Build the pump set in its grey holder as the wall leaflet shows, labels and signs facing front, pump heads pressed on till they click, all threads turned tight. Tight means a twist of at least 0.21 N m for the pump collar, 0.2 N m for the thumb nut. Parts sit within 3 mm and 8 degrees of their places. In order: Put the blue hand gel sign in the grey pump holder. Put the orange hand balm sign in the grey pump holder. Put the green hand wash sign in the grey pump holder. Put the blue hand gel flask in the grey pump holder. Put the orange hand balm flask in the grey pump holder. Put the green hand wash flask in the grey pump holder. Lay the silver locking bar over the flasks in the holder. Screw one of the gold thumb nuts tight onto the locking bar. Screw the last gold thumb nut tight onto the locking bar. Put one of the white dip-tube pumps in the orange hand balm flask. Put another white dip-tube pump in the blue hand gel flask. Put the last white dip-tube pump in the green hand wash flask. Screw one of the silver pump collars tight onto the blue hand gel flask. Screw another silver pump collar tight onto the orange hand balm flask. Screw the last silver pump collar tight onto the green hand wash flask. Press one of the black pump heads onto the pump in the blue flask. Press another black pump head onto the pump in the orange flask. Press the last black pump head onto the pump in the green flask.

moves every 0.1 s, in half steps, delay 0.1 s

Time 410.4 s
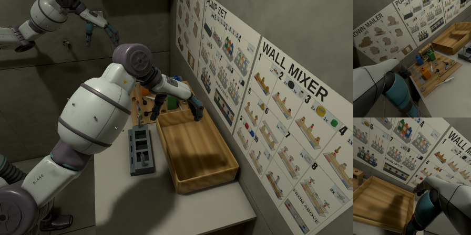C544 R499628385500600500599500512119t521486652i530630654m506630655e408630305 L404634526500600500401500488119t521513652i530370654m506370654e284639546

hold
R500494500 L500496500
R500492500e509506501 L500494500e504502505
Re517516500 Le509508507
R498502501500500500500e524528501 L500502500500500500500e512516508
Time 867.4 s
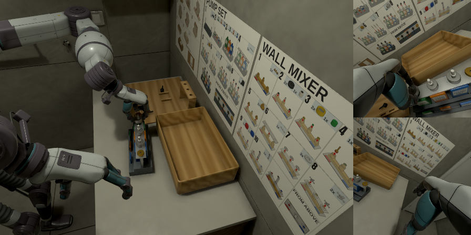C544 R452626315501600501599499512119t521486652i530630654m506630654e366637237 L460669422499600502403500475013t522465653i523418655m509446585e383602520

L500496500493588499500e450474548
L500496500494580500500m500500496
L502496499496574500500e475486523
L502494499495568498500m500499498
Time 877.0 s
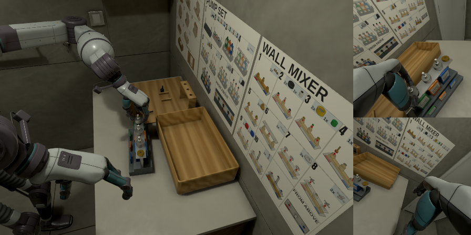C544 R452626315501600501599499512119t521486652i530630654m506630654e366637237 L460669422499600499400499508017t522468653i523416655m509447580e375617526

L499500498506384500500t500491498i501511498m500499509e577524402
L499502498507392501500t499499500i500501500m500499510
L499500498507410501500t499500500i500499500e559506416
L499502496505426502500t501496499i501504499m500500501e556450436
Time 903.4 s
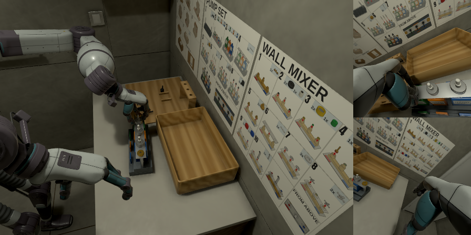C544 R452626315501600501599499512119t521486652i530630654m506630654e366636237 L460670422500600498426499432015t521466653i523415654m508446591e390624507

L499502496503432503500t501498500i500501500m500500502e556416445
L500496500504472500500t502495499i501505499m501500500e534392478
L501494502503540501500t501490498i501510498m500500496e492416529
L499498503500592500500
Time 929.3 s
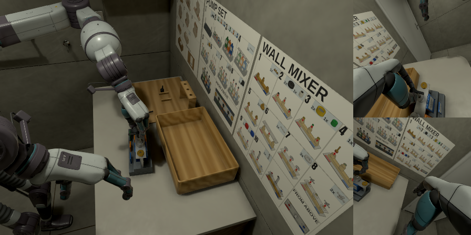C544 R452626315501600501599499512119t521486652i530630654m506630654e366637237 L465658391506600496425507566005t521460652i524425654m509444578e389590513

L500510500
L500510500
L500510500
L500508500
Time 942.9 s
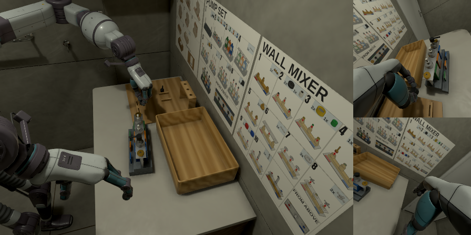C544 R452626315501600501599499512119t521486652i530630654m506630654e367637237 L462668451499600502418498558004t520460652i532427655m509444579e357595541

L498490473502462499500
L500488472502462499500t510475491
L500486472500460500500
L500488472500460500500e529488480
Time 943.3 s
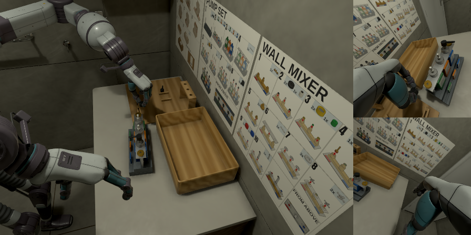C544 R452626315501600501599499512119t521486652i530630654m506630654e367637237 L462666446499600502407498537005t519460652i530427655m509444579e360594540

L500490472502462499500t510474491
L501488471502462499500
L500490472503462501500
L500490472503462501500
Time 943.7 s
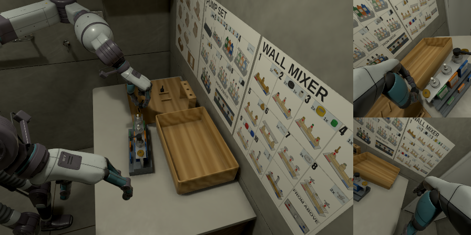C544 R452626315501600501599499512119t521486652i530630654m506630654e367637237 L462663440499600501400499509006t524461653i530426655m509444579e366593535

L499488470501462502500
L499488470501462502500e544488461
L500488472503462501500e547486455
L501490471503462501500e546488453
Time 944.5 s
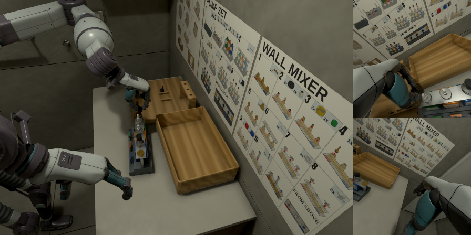C544 R452626315501600501599499512119t521486652i530630654m506630654e366637237 L462658428499600501410499456006t525461653i530426655m509444579e384590519

L500488472501462502500e541494447
L501488470501462502500t507474490
L499490470503462501500
L499490470503462501500e538480439
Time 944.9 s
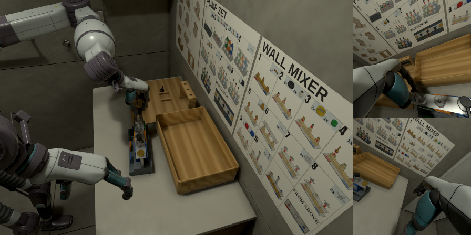C544 R452626315501600501599499512119t521486652i530630654m506630654e366637237 L462655422499600500428499431006t527462653i530426655m509444579e394589506

L500488472501462502500e534460439
L501486471501462502500e530450436
L500486472501462502500e527454438
L501486470501462502500e524454436
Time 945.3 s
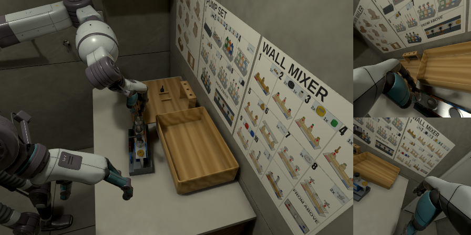C544 R452626315501600501599499512119t521486652i530630654m506630654e366637237 L462653416499600499450499414006t529462653i530426655m509444579e400580494

L500488472501460502500e522458437
L501486471501462502500e520458436
L500488472501462502500t502473491e516456438
L500492472501464502500e514460438
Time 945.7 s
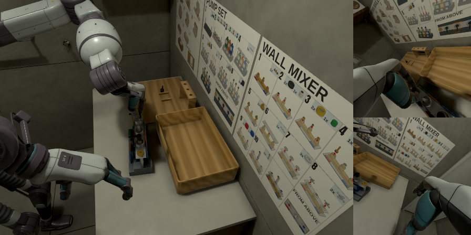C544 R452626315501600501599499512119t521486652i530630654m506630654e366637237 L462650410498600499475499403006t529462653i530426655m509444579e404571482

L499510477500468500500e513472445
L501528482500476500500e510480455
L501536491500486500500e507480463
L501534497e502478473
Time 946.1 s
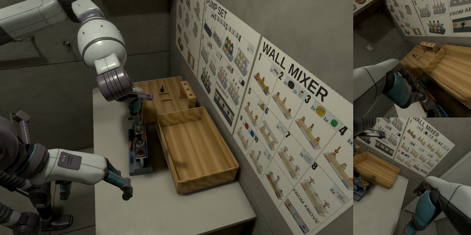C544 R452626315501600501599499512119t521486652i530630654m506630654e366637237 L462654406499600499496499400006t528462653i530427655m509444579e406567473

L500516500e498482486
L498506501
hold
hold
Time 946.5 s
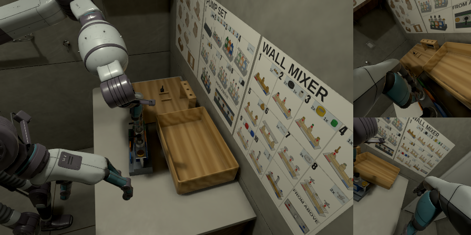C544 R452626315501600501599499512119t521486652i530630654m506630654e366637237 L462657406499600499497499400006t528462653i530427655m509444579e406564471

hold
hold
hold
hold
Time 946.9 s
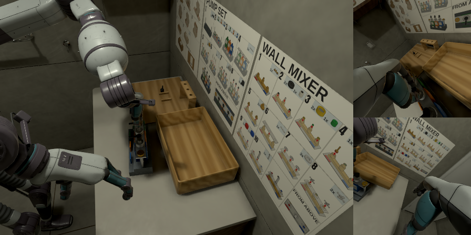C544 R452626315501600501599499512119t521486652i530630654m506630654e366637237 L462657406499600499497499400006t528462653i530427655m509444579e406564471

L500500500500502500500
L501502502500506500500
L499504503501512502500
L497504503501518502500
L500504504498518501500
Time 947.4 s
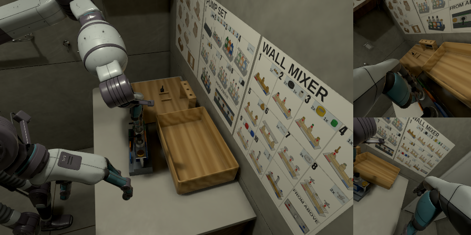C544 R452626315501600501599499512119t521486652i530630654m506630654e366637237 L462657406498600499492499400006t528462653i530427655m509444579e406564471

L500504504498514501500
L499506503498508501500
L500508500500504500500
L502510499
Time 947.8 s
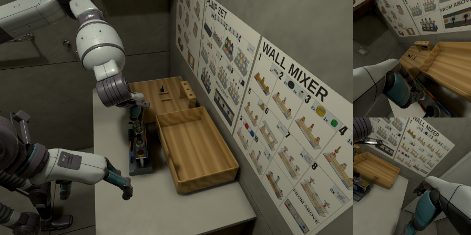C544 R452626315501600501599499512119t521486652i530630654m506630654e366637237 L462658407497600498482498402006t528462653i530427655m509444579e405564474

L499510498
L499510498
L500500500
hold
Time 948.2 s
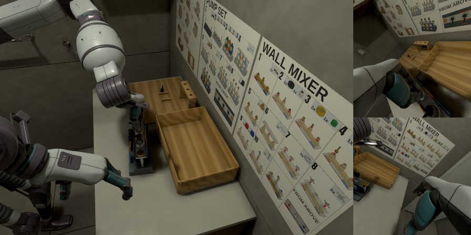C544 R452626315501600501599499512119t521486652i530630654m506630654e366637237 L462659407497600499482498402006t528462653i530427655m509444579e405565474

hold
hold
hold
hold
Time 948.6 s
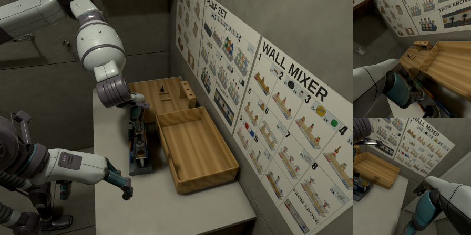C544 R452626315501600501599499512119t521486652i530630654m506630654e366637237 L462659407497600499482498402006t527462653i530427655m509444579e405565474

L497500499500502496500
L497500499499504492500
L497500499500504489500
L497500499501502491500
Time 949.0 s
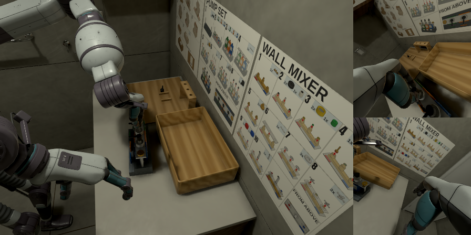C544 R452626315501600501599499512119t521486652i530630654m506630654e366637237 L462659407501600499480499402006t527462653i530427655m509444579e404564475

L497502499500502496500
L500504500
hold
L503504501
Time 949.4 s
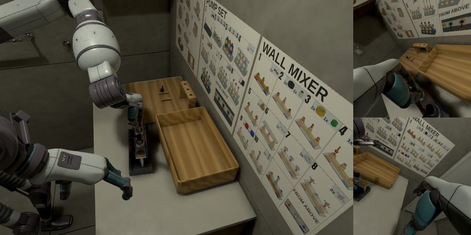C544 R452626315501600501599499512119t521486652i530630654m506630654e366637237 L461659407504600499479500402006t527462653i530427655m509444579e404564475

hold
L501504502
L498502501
hold
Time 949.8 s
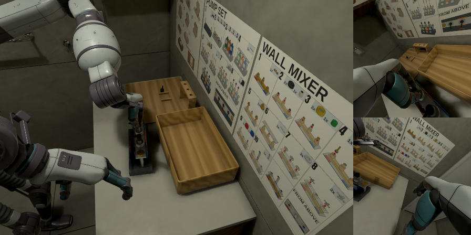C544 R452626315501600501599499512119t521486652i530630654m506630654e366637237 L462659407504600499479500402006t527462653i530427655m509444579e404564475

L498504501
L499504498
hold
L499504498500500500500
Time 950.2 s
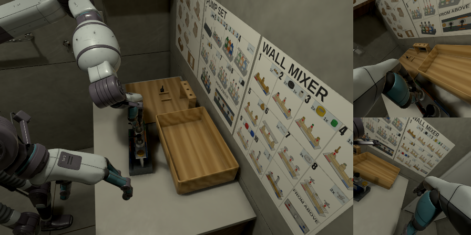C544 R452626315501600501599499512119t521486652i530630654m506630654e366637237 L461659407504600499479500402006t527462653i530427655m509444579e404564475

L501504497
hold
L502504499
L503504501
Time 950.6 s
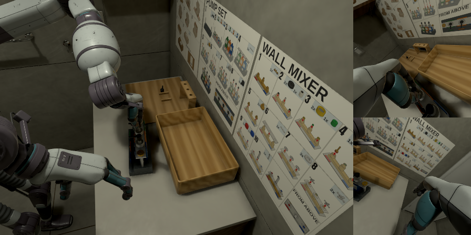C544 R452626315501600501599499512119t521486652i530630654m506630654e366637237 L461659406504600499479500402006t527462653i530427655m509444579e404564475

L503504503
L501504504
hold
L499502503
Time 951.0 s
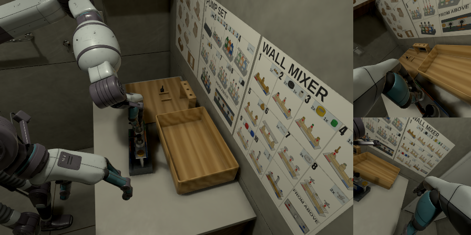C544 R452626315501600501599499512119t521486652i530630654m506630654e366637237 L462659407504600499479500402006t527462653i530427655m509444579e404564475

L498502501
L497504499
L497504499
L499504498
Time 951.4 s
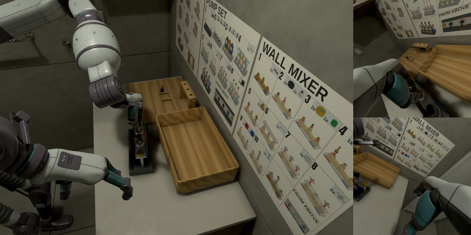C544 R452626315501600501599499512119t521486652i530630654m506630654e366637237 L461659407504600499479500402006t527462653i530427655m509444579e404564476

L501504497
hold
L503504497
L504504499
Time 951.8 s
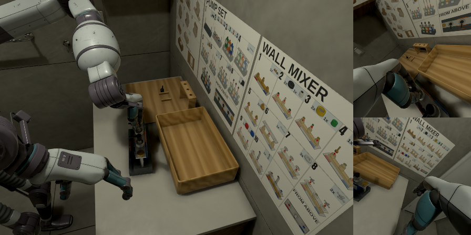C544 R452626315501600501599499512119t521486652i530630654m506630654e366637237 L461659406504600499479500402006t527462653i530427655m509444579e404564475

L503504501
L501504504
hold
L498502501
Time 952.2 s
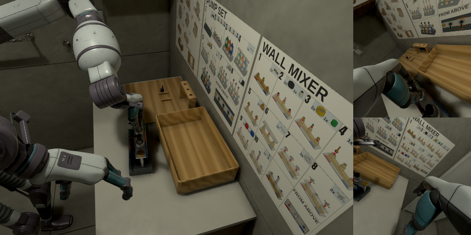C544 R452626315501600501599499512119t521486652i530630654m506630654e366637237 L462659407504600499479500402006t527462653i530427655m509444579e404564475

hold
hold
hold
L500504500
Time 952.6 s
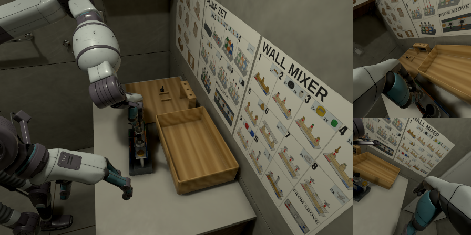C544 R452626315501600501599499512119t521486652i530630654m506630654e366637237 L461659407504600499479500402006t527462653i530427655m509444579e404564475

L500506500
L500508500
L500512500
hold
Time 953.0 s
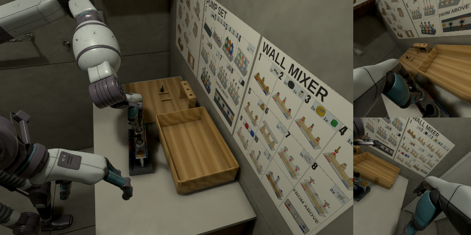C544 R452626315501600501599499512119t521486652i530630654m506630654e366637237 L461659407504600499479500402006t527462653i530427655m509444579e404564475

L500500500500500500500
hold
hold
hold
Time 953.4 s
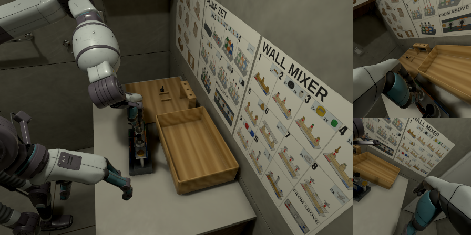C544 R452626315501600501599499512119t521486652i530630654m506630654e366637237 L461659407505600499479500402006t527462653i530427655m509444579e404564476

hold
hold
L500502500502500499500
L500502500504498499500
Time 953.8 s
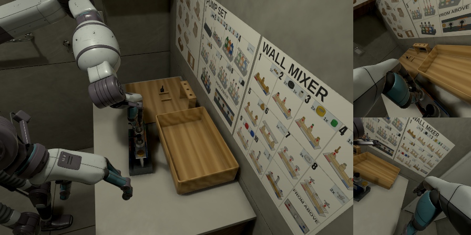C544 R452626315501600501599499512119t521486652i530630654m506630654e366637237 L461659407505600499479500402006t527462653i530427655m509444579e404564475

L500502500506498498500
L502502499506498498500
L502504499
hold
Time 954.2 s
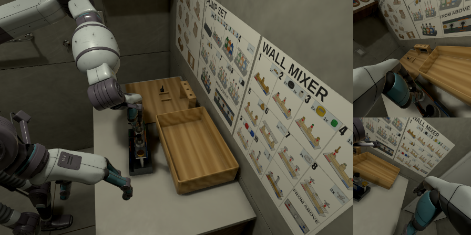C544 R452626315501600501599499512119t521486652i530630654m506630654e366637237 L461659407506600502480503402006t527462653i530427655m509444579e405564473

L501504502
hold
hold
hold
